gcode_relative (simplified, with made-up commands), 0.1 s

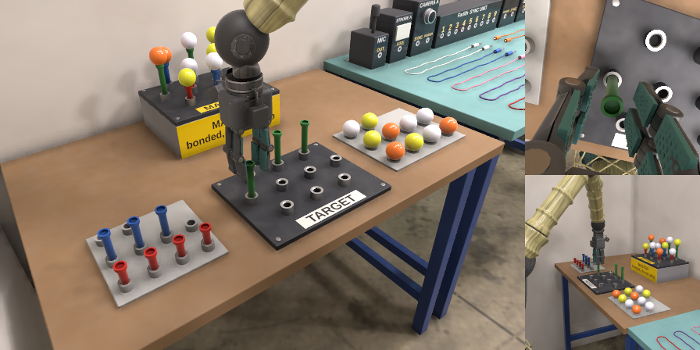R 698 -7 100, 0 0 -100, -29 -96 0, 39. Camera 257 476 514, 54 -63 -56, -78 -63 -4

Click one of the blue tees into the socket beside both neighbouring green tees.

G91 G1 X-0.1 Y-0.1 Z6.0
